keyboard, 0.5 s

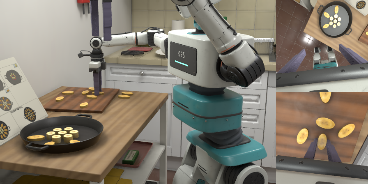R -214 526 1956, 0 100 0, 19 0 98, 33. L -124 151 1293, 0 100 0, -37 0 93, 128. Base. Camera 556, 0 26 97, 100 1 0

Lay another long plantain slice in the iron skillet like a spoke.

R> r33 s12 x4
